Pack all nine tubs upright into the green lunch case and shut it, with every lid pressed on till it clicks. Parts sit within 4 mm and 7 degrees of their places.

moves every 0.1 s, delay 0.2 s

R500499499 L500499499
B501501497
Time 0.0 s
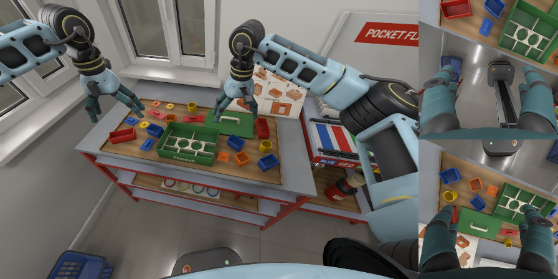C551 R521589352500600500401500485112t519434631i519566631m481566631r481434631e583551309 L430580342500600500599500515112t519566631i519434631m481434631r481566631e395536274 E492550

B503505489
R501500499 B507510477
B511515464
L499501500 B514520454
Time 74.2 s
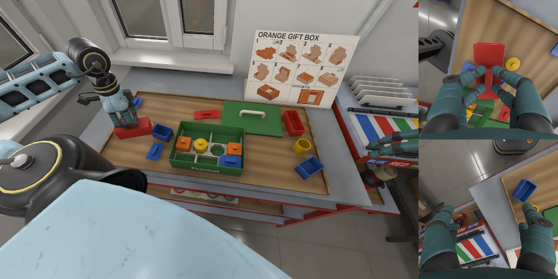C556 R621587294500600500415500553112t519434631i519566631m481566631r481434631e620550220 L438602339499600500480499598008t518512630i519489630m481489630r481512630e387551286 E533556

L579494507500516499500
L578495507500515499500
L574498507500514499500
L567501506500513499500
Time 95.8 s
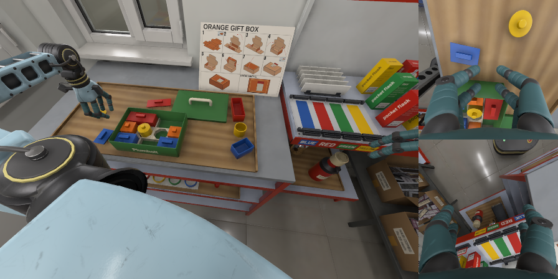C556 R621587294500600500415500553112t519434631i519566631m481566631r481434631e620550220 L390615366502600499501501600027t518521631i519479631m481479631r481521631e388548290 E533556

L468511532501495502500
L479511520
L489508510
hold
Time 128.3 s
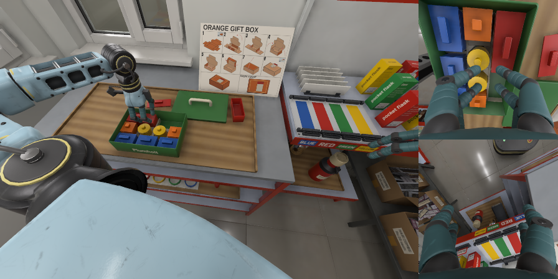C556 R621588294500600500415500553112t519434631i519566631m481566631r481434631e620551219 L438613361501600499504501600024t518520630i519480631m481481631r481520631e394550303 E533556

L498506575502491501500i500500501
L498513565502492501500
L498519546
L499520527502497501500
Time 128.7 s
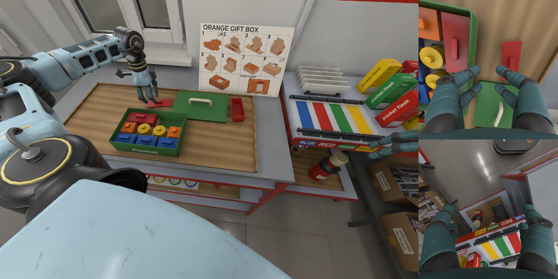C556 R621588294500600500415500553112t519434631i519566631m481566631r481434631e620550219 L437614387501600499494501600024t518520631i519480631m481481631r481520631e408553319 E533556

L499514511
L499507503
hold
hold
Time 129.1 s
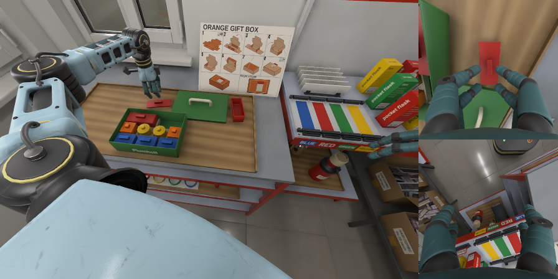C556 R621588294500600500415500553112t519434631i519566631m481566631r481434631e620550219 L437620396500600499490501600024t518520631i519480631m481481631r481520631e413555324 E533556

hold
hold
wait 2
L500505499
L500512499500499500500
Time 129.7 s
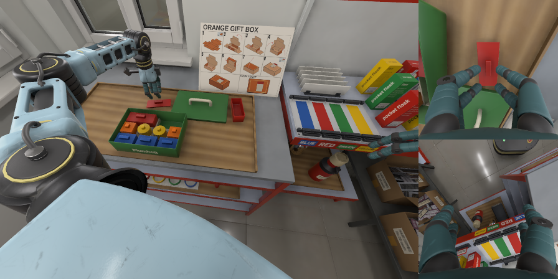C556 R621588294500600500415500553112t519434631i519566631m481566631r481434631e620550219 L437620397500600500490500599024t518520631i519480631m481481631r481520631e413555324 E533556

L500520499
L501525499
L501525498
L500522498
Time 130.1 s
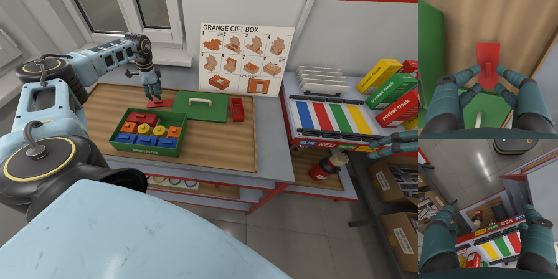C556 R621588294500600500415500553112t519434631i519566631m481566631r481434631e620550219 L437624397500600500489500599024t518520631i519480631m481481631r481520631e414557324 E533556

L500514498
hold
hold
hold
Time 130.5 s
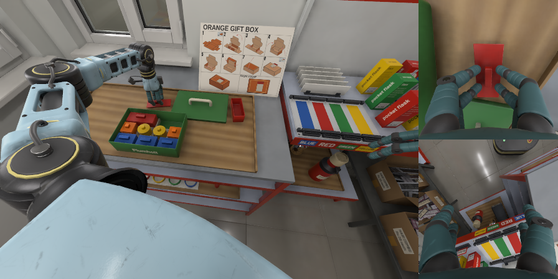C556 R621588294500600500415500553112t519434631i519566631m481566631r481434631e620550219 L437631396500600500489500599024t518520631i519480631m481481631r481520631e415558325 E533556

Lt500494500i500506500m500504501r500496501
hold
Lr500496500
Lt500494500i500506500m500505500r500494500
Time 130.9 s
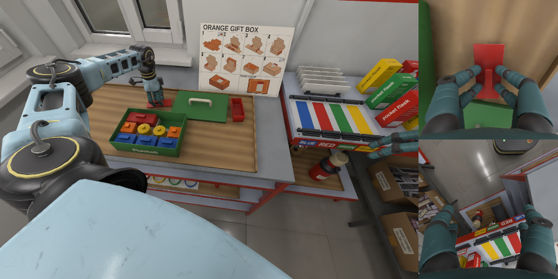C556 R621588294500600500415500553112t519434631i519566631m481566631r481434631e620550219 L437631397500600500489500599016t518515631i519484632m481483631r481517631e415559325 E533556

Li500506500m500506500r500494500
Lt500499500r500494500
Lt500496498i500506497m500505498r500496498
Lt500490495i500514493m500512494r500488494
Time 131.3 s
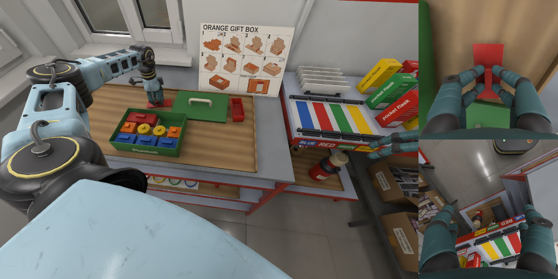C556 R621588294500600500415500553112t519434631i519566631m481566631r481434631e620551219 L437631397500600500489500599011t518513632i519487632m481487632r481513632e415559325 E533556

L500499499t500486493i500520489m500518490r500482490
L500493499t500486493i500520489m500519490r500481490
L501484499500501500500i500521490
L507469497500504500500
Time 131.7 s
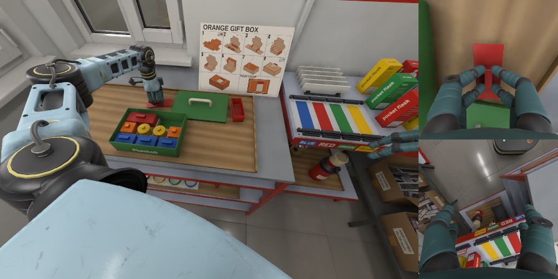C556 R621588294500600500415500553112t519434631i519566631m481566631r481434631e620550219 L437631396500600500489500599008t518511630i519488631m481488631r481512630e415558325 E533556

L515457495500509500500
L533455491500517500500
L550460487500526500500
L564473484500534500500e515492511
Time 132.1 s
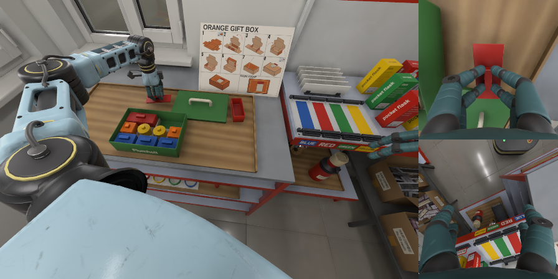C556 R621587294500600500415500553112t519434631i519566631m481566631r481434631e620550219 L443618395500600500501500600008t518511630i519488631m481488631r481512630e414556324 E533556

L572485482499538500500
L575494481499540500500
L576497481499540500500
L576499481500540499500
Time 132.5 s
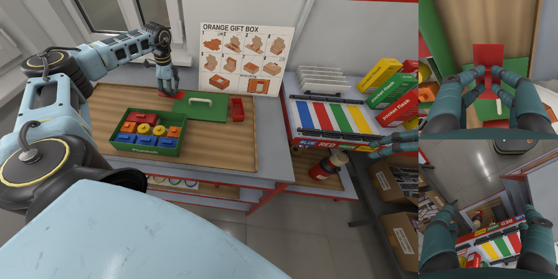C556 R621587294500600500415500553112t519434631i519566631m481566631r481434631e620550219 L463613391499600500537500593008t518511630i519488631m481488631r481512630e420553328 E533556

L576499481500540499500
L576499480500541499500
L576499480500541499500
L576499481500541499500
